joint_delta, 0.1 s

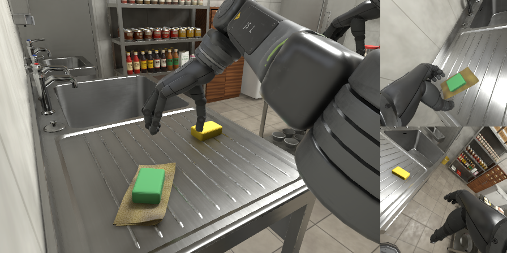R joints 127 17 -81 99 -93 98 -99, 437 8 1167, 0 0 -100, 100 0 0, 96, tips 15 -12 123, 21 106 124, 4 106 125, -13 107 122, -28 104 102. L joints -27 108 47 103 71 -92 77, 457 497 1065, 0 0 -100, -57 -82 0, 71, tips 15 -4 124, 21 -89 125, 4 -89 125, -13 -90 122, -27 -89 109. Torso joints 241. Camera 66 716 1281, 76 -48 -44, -53 -85 2

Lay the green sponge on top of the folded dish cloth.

done
